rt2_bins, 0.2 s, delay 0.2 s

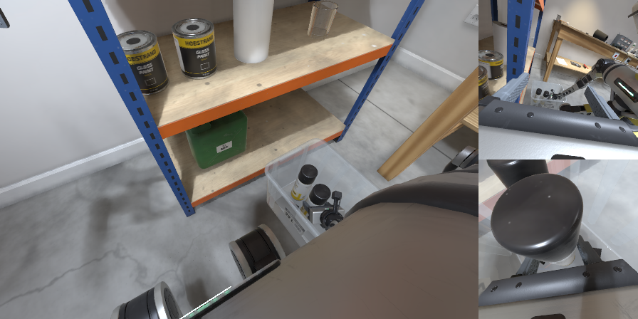R 264 -464 103, 66 -30 -68, -41 -91 0, 65. L 427 91 787, -20 -97 -15, -97 17 14, 110. Camera 104 -36 880, 51 -28 -81, -49 -87 0

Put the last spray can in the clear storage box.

0 128 128 128 128 128 128 32 128 128 128 128 128 128 0
